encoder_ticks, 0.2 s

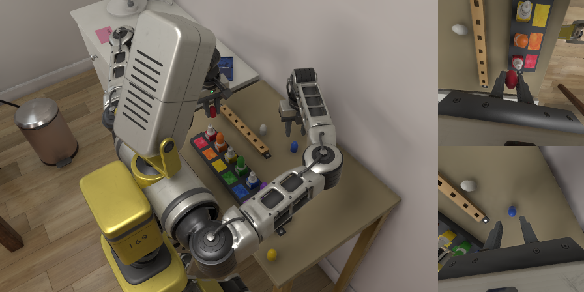R joints 95 1 -91 61 -85 91 -1, 506 34 92, -1 0 -100, 88 -48 -1, 37. L joints 108 65 -95 130 103 -94 146, 327 234 129, 1 1 -100, -99 16 0, 23. Torso joints 356. Base. Camera -85 -517 962, 32 56 -76, 83 -55 -6
3124,2057,1008,2741,1082,3085,2037,37,3280,2790,965,3525,3218,977,3706,23,356,0,0,2048

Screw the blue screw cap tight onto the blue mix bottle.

3100,2063,994,2746,1063,3056,1992,37,3299,2794,945,3561,3229,991,3934,0,356,0,0,2048
